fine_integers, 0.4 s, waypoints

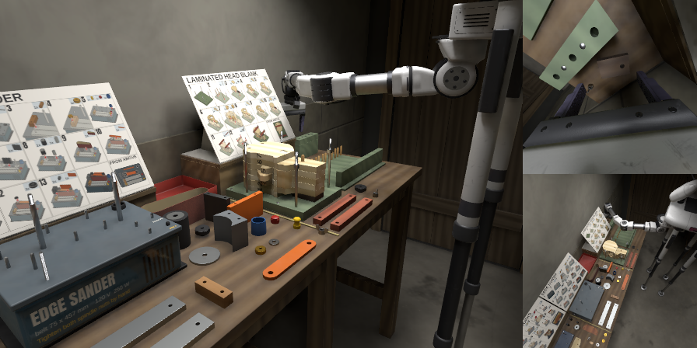R 896 -123 911, 8 -4 -100, 44 90 0, 91. Base. Camera -46 1101 1248, 64 -70 -33, -74 -67 -2
89617,-12285,91089,6901,29760,-359,9146,0,0,0

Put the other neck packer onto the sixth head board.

91264,-12103,81390,6722,29667,-422,9147,4,0,0
